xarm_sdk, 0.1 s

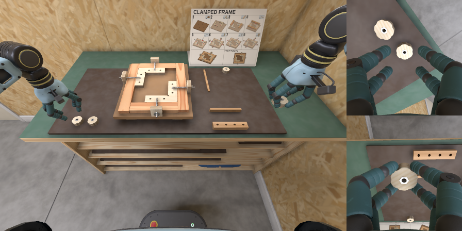R 449 -344 197, 1 0 -100, 0 100 0, 16, tips 19 -16 130, 19 16 130, -19 16 131, -19 -17 131. L 482 400 105, 0 0 -100, -75 67 0, 38, tips 19 27 131, 19 -27 131, -19 -27 131, -19 27 131. Base. Head 0 52. Camera 129 0 528, 61 0 -79, 0 -100 0
right.set_servo_cartesian([448.9, -343.6, 197.3, 179.9, 0.3, 179.8])
right.set_gripper_position(121)
right.move_thumb(19.2, -16.0, 129.7)
right.move_index(18.6, 16.1, 130.4)
right.move_middle(-18.6, 16.4, 130.6)
right.move_ring(-18.6, -17.0, 130.9)
left.set_servo_cartesian([481.9, 399.7, 105.0, 179.9, -0.3, -131.8])
left.set_gripper_position(288)
left.move_thumb(18.6, 27.2, 131.3)
left.move_index(18.6, -26.9, 131.1)
left.move_middle(-18.6, -26.9, 131.0)
left.move_ring(-18.6, 27.0, 131.2)
base.move(0.0, 0.0, 0.0)
head.move(0.0, 52.0)

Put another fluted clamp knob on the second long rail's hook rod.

right.set_servo_cartesian([448.9, -343.5, 197.2, 179.9, 0.3, 179.7])
right.set_gripper_position(8)
right.move_thumb(18.8, -7.8, 127.4)
right.move_index(18.6, 2.2, 124.7)
right.move_middle(-18.6, 2.7, 125.6)
right.move_ring(-18.6, -1.3, 124.9)
left.set_servo_cartesian([487.1, 407.8, 91.4, 180.3, 0.0, -124.8])
left.set_gripper_position(292)
left.move_thumb(18.6, 26.9, 131.7)
left.move_index(18.6, -27.0, 130.7)
left.move_middle(-18.6, -27.1, 130.6)
left.move_ring(-18.6, 27.1, 131.8)
